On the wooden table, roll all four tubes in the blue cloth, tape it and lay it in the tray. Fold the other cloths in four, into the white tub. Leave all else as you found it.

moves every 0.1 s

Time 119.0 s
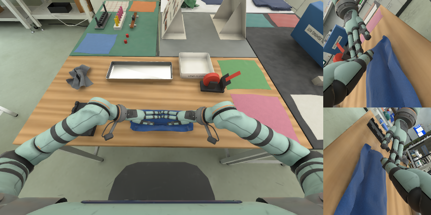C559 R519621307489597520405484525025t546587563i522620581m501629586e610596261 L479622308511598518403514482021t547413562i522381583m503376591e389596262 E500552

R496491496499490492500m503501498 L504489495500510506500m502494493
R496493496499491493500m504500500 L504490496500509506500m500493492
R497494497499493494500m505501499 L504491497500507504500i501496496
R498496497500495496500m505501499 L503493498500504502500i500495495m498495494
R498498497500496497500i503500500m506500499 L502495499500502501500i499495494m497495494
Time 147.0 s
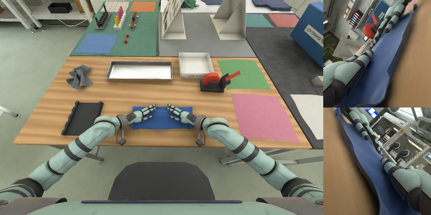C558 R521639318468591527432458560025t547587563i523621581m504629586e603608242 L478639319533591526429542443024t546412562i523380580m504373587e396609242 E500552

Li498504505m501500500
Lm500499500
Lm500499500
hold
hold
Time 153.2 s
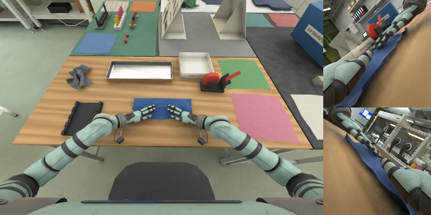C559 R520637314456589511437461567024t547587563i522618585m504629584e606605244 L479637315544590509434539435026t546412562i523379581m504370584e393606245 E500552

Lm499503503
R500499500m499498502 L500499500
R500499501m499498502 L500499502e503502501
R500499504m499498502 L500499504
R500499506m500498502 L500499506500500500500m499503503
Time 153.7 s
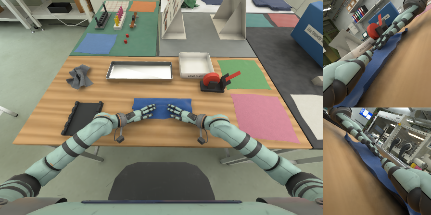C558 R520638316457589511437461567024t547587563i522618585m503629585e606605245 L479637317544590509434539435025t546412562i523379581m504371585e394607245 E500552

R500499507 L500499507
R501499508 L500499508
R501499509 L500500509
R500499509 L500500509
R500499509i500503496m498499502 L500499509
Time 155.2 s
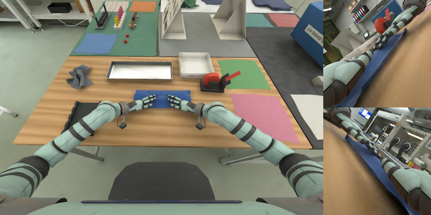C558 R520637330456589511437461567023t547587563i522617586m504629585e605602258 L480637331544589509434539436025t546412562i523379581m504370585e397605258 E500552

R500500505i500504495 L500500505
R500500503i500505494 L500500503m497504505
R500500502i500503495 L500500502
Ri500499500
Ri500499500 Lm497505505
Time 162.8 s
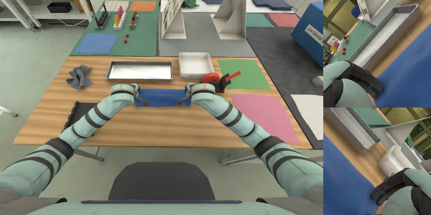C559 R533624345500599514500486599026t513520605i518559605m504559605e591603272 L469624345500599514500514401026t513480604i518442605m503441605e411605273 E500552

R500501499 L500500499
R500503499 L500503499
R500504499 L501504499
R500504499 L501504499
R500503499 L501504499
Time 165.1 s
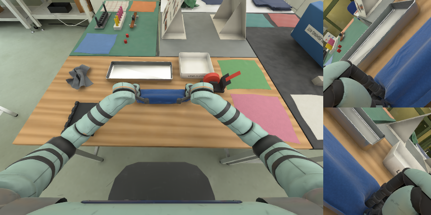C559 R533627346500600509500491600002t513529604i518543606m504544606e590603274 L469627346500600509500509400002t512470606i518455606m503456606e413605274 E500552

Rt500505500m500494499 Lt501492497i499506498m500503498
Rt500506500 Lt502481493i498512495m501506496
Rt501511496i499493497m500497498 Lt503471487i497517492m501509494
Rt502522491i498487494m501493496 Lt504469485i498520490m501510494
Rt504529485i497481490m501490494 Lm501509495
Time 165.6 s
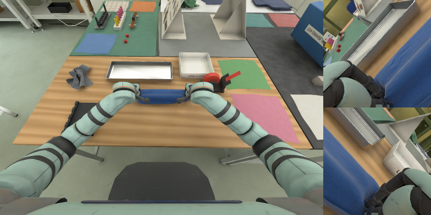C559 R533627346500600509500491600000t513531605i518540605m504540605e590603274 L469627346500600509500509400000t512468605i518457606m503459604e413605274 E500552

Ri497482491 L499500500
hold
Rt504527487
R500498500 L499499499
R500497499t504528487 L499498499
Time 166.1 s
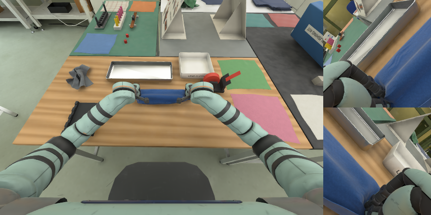C559 R533627346500600509500491600000t513532604i518539605m503539605e590603274 L469627346500600509500509400000t513468605i518457606m503460604e413605274 E500552

R500495498m501490495 L500495498
R500492497 L500492497
R500490497i497482490 L500491497
R500490497t503528486m500490494 L500490497
R500491497 L500491497
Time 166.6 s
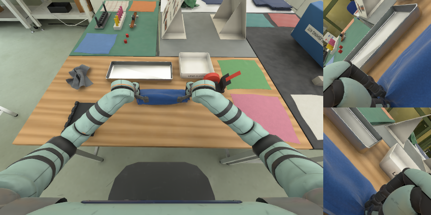C559 R533623345500600509500491600000t513533605i518540605m504540606e590603274 L469623345500600509500509400000t513468605i518457606m503460604e413605274 E500552

R500492497 L500493497
R500494498 L500494498
R500496499
L500497499
hold
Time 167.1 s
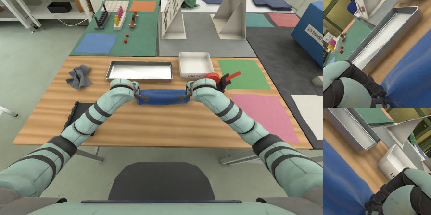C559 R533621345500600509500491600000t513533605i518540605m504539606e590603274 L469621345500600509500509400000t513468605i518457606m503460604e413605274 E500552

hold
hold
R500498497 L500498497
R500498496 L500498496
R500497493 L500497493
R499496490e503500498 L500496490
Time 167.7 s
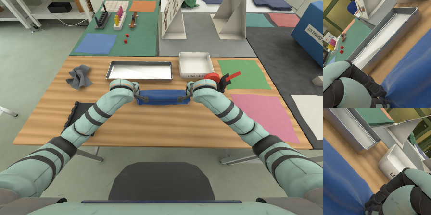C559 R533621343500600509500491600000t513533605i518540605m504539606e590603273 L469621343500600509500509400000t513468605i518457606m503460604e413606273 E500552

R499496488 L500496488
R500497487499500500500 L500496488e497501497
R500496487 L500496487
R500495488 L499495487
R500493488 L499493488
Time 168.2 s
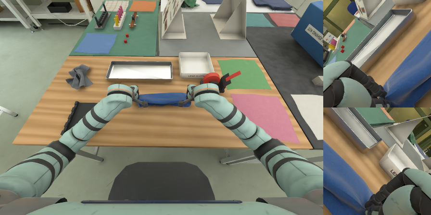C559 R533619337500600509500491600000t513533605i518540605m504539606e591605270 L469619337500600509500509400000t513468605i518457606m503460604e412607270 E500552

R500491489 L500491489
R500490492 L501490492
R500490494 L501490494
R500491496 L500491496
R500492497 L499492497500500501500
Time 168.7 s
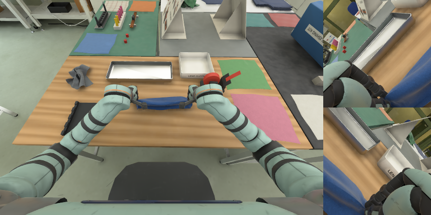C559 R533615333500600508500492600000t513533605i518540605m504539606e590605270 L469615333500600509500509400000t513468605i518457606m503460604e414608270 E500552

R500494497 L500493498
R500496498 L500495498
R500497499
hold
hold
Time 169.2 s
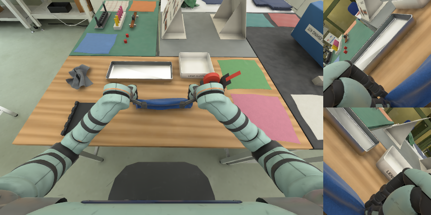C559 R533614333500600508500492600000t513533605i518540605m504539606e589606270 L469614333500600509500509400000t513468605i518457606m503460604e415609270 E500552

hold
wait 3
R500498500 L500498500499500500500
R500497502499500500500 L500497502
R500497505498500500500 L500497506498500500500
R500497508497500500500 L500496508497500500500
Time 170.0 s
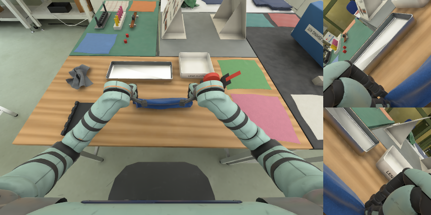C559 R533613334500600507500493600000t513533605i518540605m504539606e589605272 L469614334499600506500506400000t513468605i518457606m503460604e416608271 E500552

R500496511496500500500 L500496511496500500500
R500496512495500500500 L500497512495500500500
R500498512495500500500 L500497513495500500500
R500499512495500500500 L500498513495500500500
R500500511496500500500 L500500511496500500500
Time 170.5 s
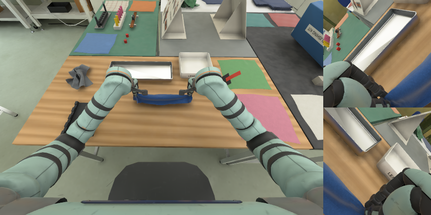C559 R533613341500600497500503600000t513533605i518540605m504539606e586602278 L469613341499600497500497400000t513468605i518457606m503460604e420605278 E500552

R500501510496500500500 L499501509497500499500
R499500508497500500500 L499500508497500499500
R500500506498500500500 L500500506497500500500
R500500504 L500500504
R500499502499500500500
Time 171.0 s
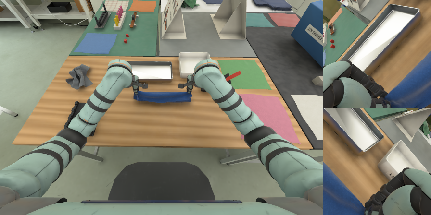C559 R533614345500600492500508600000t513533605i518540605m504539606e584600281 L469614345500600491500491400000t513468605i518457606m503460604e421603281 E500552

L500498500
hold
hold
hold
hold
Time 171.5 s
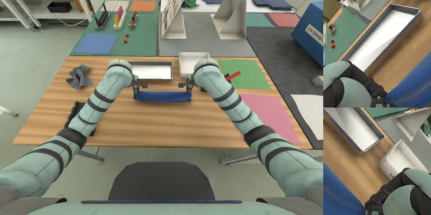C559 R533614345500600491500509600000t513533605i518540605m504539606e584600281 L469614346500600491500491400000t513468605i518457606m503460604e421603281 E500552

R500499500499500500500 L500499500499500500500e499496503
R500501502497500500500 L500501502497500500500e500495506
R500503505495500500500 L500502505494500500500
R500504508492500500500 L500504508492500500500
R500505511490500500500 L500506511490500500500
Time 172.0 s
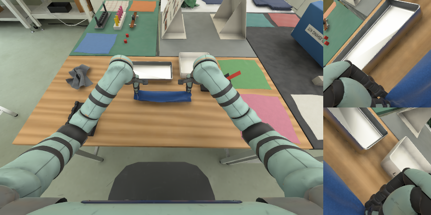C559 R533616348500599483500517599000t513533605i518540605m504539606e582598284 L469616348500599483500483401000t513468605i518457606m503460604e422601284 E500552

R500507512489500500500 L500507512489500500500
R500508511488500500500 L500507511488500500500
R500508510488500500500 L500508510488500500500
R500508509489500500500 L500509508489500499500
R500508507490500500500 L499508506490500499500
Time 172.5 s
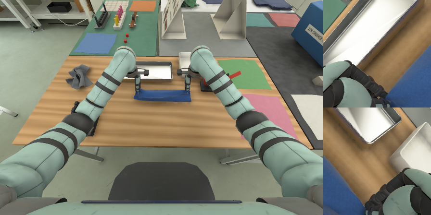C559 R533621353500592460500540592000t512534605i518540605m504539606e575593291 L469621354500592460500460408000t513468605i518457606m503460604e428595291 E500552

R500507505492500500500 L499507505491500500500
R500505503494500500500 L500505504494500500500
R500503502496500500500 L500503502496500500500
R500501500498500500500
R500499499499500500500 L500499499
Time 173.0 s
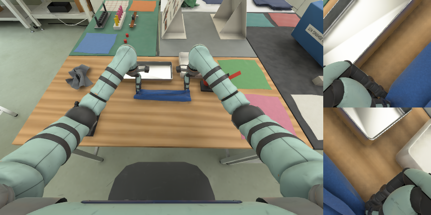C559 R533625355500587450500550587000t512534604i518540605m504539606e571590294 L469624355500587450500450413000t513468605i518457606m503460604e432591295 E500552

L500499499500500500500
hold
hold
hold
R500498499
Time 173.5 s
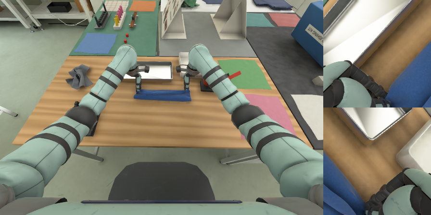C559 R533625355500587450500550587000t512534604i518540605m504539606e571590295 L469625356500587450500450413000t513468605i518457606m503460604e432591295 E500552

hold
hold
hold
Rt504526487i497482490 Lt504471486i497519491m501506497
Rt502517492i499491495m500497497 Lt502480492i498511495m501500499
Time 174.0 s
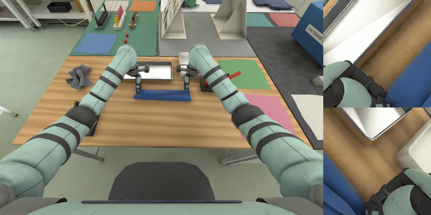C559 R533625355500587450500550587000t512534604i518540605m504539606e571589295 L469625356500587450500450413000t513468605i518457606m503460604e432591295 E500552

Rt501500498i500506500m500511500 L500497499t501498498i499495500m501490501
Rt500489500i500515501m500515500 Lt500509499i500491499m501485501
Rt499486501i497517501m500513500 Lt501511499i501487499m501484501
Rt500487501i498514500m500510500 Lt500512500i501487499
Rt500494501i499505500m500505500 Lt500506500i500493500m500496500
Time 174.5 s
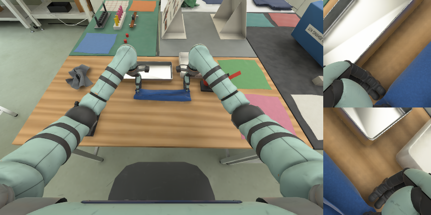C559 R533625355500587450500550587020t512523604i518556606m503554605e571589295 L469624356500587450500450413020t513477604i518445605m504444605e432591295 E500552

Rt500499500 Lt500502500
R500497499i500499500 Lt500499500
hold
R500497499 L500497498
R500497498
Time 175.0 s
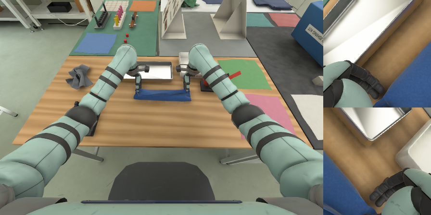C559 R533624356500587450500550587022t513522604i518557605m503557605e571589295 L469624356500587450500450413022t513478604i518443605m504443605e432591295 E500552

R500497498 L500497499
hold
hold
R500498499
R501496500 L499496499
R501494500501500500500 L498493500501500500500
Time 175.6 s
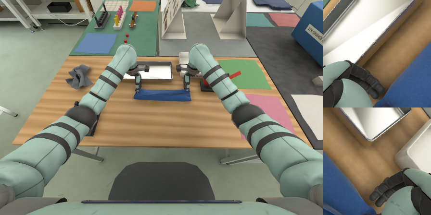C559 R533623356500587450500550587022t512522604i518557605m503557605e571589295 L469624356500587450500450413022t513478604i518443605m504443605e432591295 E500552

R503490501503500500500 L497489502503500500500
R504485502505500500500 L496486503504500500500
R505481502506500500500 L495482502506500500500
R506480502508500500500 L494480501508500500500
R507480500510500500500 L493480499510500500500
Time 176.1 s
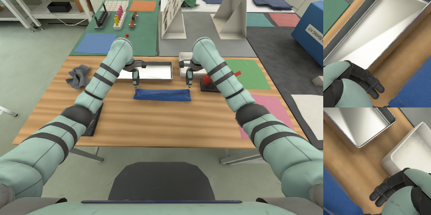C559 R536616358500591459500541591022t512522604i518557605m503557605e575588295 L467616358500591459500459409022t513478604i518443605m504443605e428590295 E500552

R506482498510500500500 L493482497510500500500
R505485497508500500500 L494485497509500501500
R504488497507500500500 L496488498507500501500
R503492498505500500500 L497492498504500500500
R502495499 L498495499502500500500
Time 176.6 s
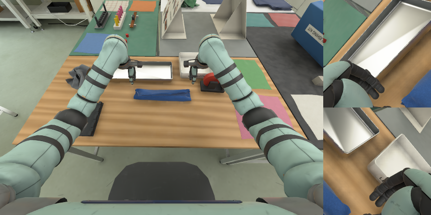C559 R538609358500596474500526596022t512522604i518557605m503557605e580589292 L464609358500596473500473404022t513478604i518443605m504443605e423592293 E500552

R501497499501500500500 L499497499501500500500
hold
L500498499
hold
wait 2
R501496498501499500500t500496500i500504500m500504500 L501498499500501499500t500496500i500503500m500504500
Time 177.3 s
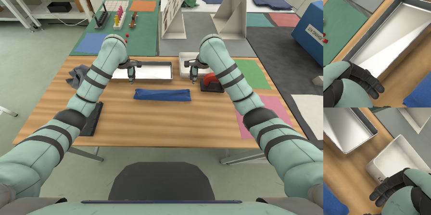C559 R539609358500597474500526597022t513522604i518557605m503557605e581590292 L464609358500596474500474404022t513478604i518443605m504443605e423592293 E500552

R503492496502497501500 L501498498500502499500
R507487494504495501500 L502498498500504499500i500503500m500504500
R510483493505493501500 L504498498500506498500t500497500i500503500m500505500
R512480491507491501500 L505498498500507498500t500497500i500503500
R515477490508489501500 L505498499500508498500t500497500i500503500m500505500
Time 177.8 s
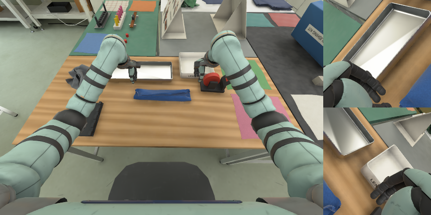C559 R544601354501599485487515598030t512518604i518561605m503561606e587590289 L466609358500596473489474404011t513472604i517448605m504450605e423592292 E500552

R515477490508489501500 L505498499500508497500t500497500i500504500m500505500
R515479490508489502500 L505498498500508497500t500497500m500505500
R517480491508489502500 L505498498500509498500t500497500i500504500m500505500
R519483493507489501500 L505498499500509497500t500497500i500504500m500505500
R520486494507489502500 L505498499499508497500t500497500i500504500m500503500
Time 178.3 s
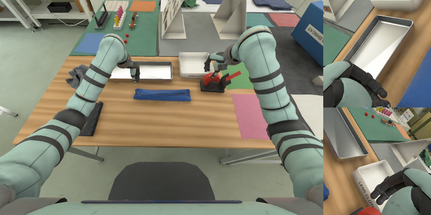C559 R553591351500600500465500594030t512518604i518561605m503561606e597590283 L469609358500596473472474408001t513468604i517453605m504457605e423592293 E500552

R520488495506488504500 L505498498499508497500t500497500i500504500
R521490496505488504500 L505498498500508497500t500496500i500504500
R522492497505488504500e506506488 L505498498500508498500i500504500
R523494498506488504500 L505498499500509498500t500498499i500502499m500501499
R524495499506488504500 L505498499500509497500t501489496i499508497m500504498
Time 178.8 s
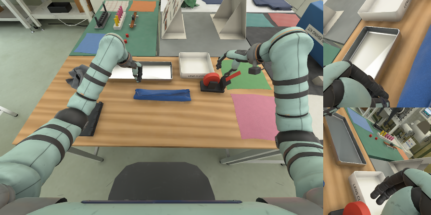C559 R565587350490599510445486582030t512518604i518561605m503561606e603592275 L472609357500596472456475414000t513466604i518457605m504458605e424591294 E500552

R524495499505489504500 L505498498500508497500t501487495i499509496m500505498
R524496498505489504500 L505498498500508497500t500496499i500503499m500501500
R523496498506488504500e502501496 L505498499499508497500t501498499i500502499
R523496499506488504500e501500499 L504498499499508497500
R522497500505488504500e501498501 L504498498500509497500t500498499i500502499
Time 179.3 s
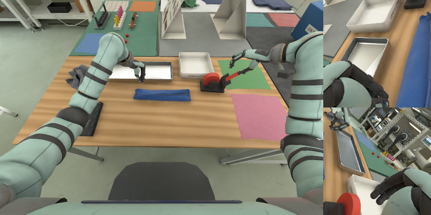C559 R579585350479596517430473566030t512518604i518561605m503561606e606593271 L475608357501596471441477422000t513465604i517457605m504459605e425590294 E500552

R520498500505488504500 L505498498500509498500
R518500501506489503500 L505498499500508498500
R516501501507490503500 L504499499500508497500
R514501501509490503500 L505498498500508497500t501497499
R512502501510490503500 L505498498500508497500
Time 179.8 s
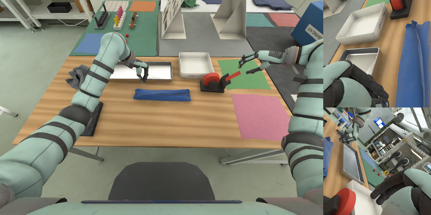C559 R588586351468591525420459545030t512518604i518561605m503561606e606592271 L478608357500596471429480433000t513465604i518457605m504459605e428590295 E500552

R510503501510491502500 L504498498500509497500
R509504502510492502500 L504498499499509497500
R509504503510491502500 L504498499499508498500
R508505503510491502500 L504498498500508498500
R508506503510491503500 L505498498500508497500
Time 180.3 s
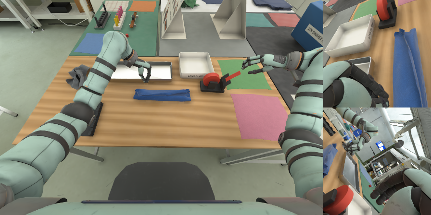C559 R593590353458583536417448521030t512518604i518561605m503561606e604591274 L481608356500595469418483446000t513465604i518457605m504459605e430588297 E500552

R508505503510491503500 L505498498500508497500
R507504502509492502500 L504498499500508497500
R506504502508493501500 L503498499500507498500
R505503502506494501500 L502498498500506498500
R504502501505495501500 L502498498500505499500
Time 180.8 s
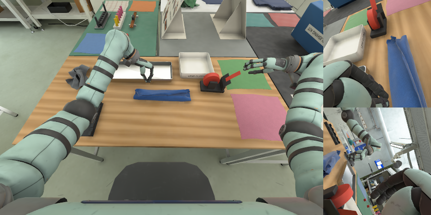C559 R597593356448575541418443501030t512518604i518561605m503561606e604587278 L483608356500595469410486458000t513465604i518457605m504459605e432586299 E500552

R502501500504497501500 L501498498500503499500
R501499499502498500500
hold
R499498499
L499499499
hold
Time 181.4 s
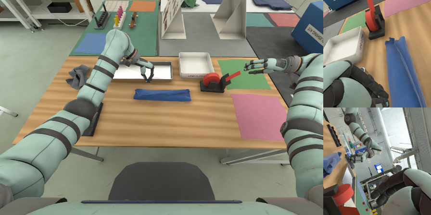C559 R598593356447574542418443497030t512518604i518561605m503561606e604585280 L483608356500595469410487460000t513465604i518457605m504459605e433586299 E500552

hold
hold
R498498498
R497498498
hold
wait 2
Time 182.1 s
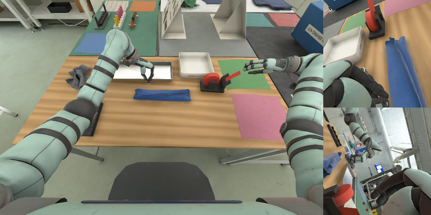C559 R597593356447574542418443497030t512518604i518561605m503561606e604586280 L483608356500595469410487460000t513465604i518457605m504459605e433586299 E500552

R498499499500500501500t500506500i500495500m500494500
R497500500499501501500
R496502501497501502500i500495500
R495504502495501503500t501507499i500495499m500498499
R493506503494502503500t500501500i500499500m500499500
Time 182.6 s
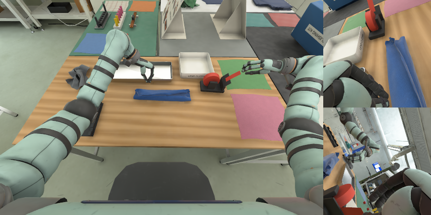C559 R596596357445574538421439502016t513526604i518554605m503555605e603586281 L483608356500595469410487459000t513465604i518457605m504459605e433586299 E500552

R492506503494502503500
R493506503
R493506503 L499498498
R494504502
R496503501
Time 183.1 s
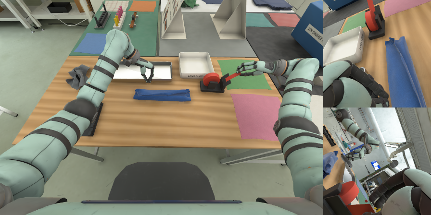C559 R593600359443574536422438506018t513525604i518555605m503555606e601586282 L484608356500595469410487459000t513465604i518457605m504459605e433586299 E500552

R497501500
R497500499
hold
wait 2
Rt500504500i500495500m500494500
hold
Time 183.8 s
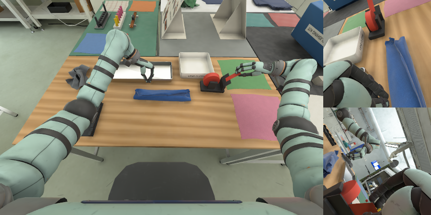C559 R592601359444574536422438506016t513525604i518554605m503554606e600587282 L484608356500595469410487459000t513465604i518457605m504459605e433586299 E500552

Rt500504500i500494500m500494500
Rt500504500i500494500m500494500
Rt500504500i500494500m500494500
Rt500504500i500494500m500494500
Rt500505500i500495499
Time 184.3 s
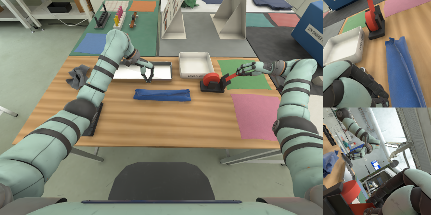C559 R592601359444574536422438506001t513531605i518545606m503544606e600587282 L484608356500595469410487460000t513465604i518457605m504459605e433586299 E500552

Rt500505500i500495499m500497499
Rt500505500i500494498m500495499
Rt500506500
Rt500507499
Rt501507498i499497499
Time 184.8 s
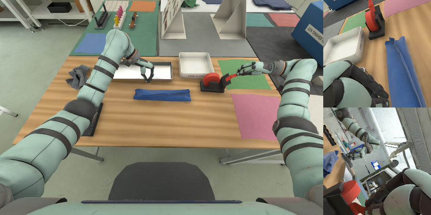C559 R592601359444574536422438506000t512533606i518542605m503540606e600587282 L484608356500595469410487459000t513465604i518457605m504459605e433586299 E500552

Rt501515494i498492497m501495497
Rt502522491i498487495m501493496
Rt503523490i498486494m501492496
hold
Rt503524490
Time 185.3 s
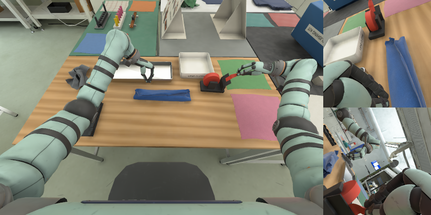C559 R592601359444574536422438506000t512535605i520539605m503539606e600587282 L484608356500595469410487459000t513465604i518457605m504459605e433586299 E500552

hold
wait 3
R498497499t503523491
R497497499
R495496499
R494495499
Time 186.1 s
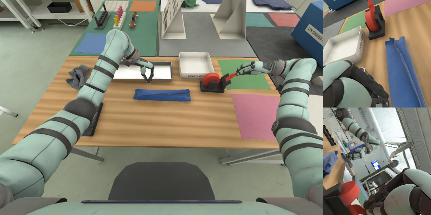C559 R591600360444574536422438506000t512535605i520539604m503540606e600587282 L484608356500595469410487460000t513465604i518457605m504459605e433586299 E500552

R492495499m501491495
R491494499
R492493499
R493493499t503523491
R493492499e494502503
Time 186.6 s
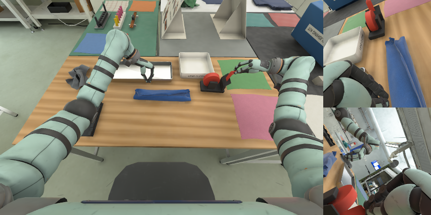C559 R587598360444574536422438506000t512536605i520539604m502540606e599589281 L484608356500595469410487459000t513465604i518457605m504459605e433586299 E500552

R494490499
R496489499t503524490i496489494
R499489498
R499490498i496488494
R499490499
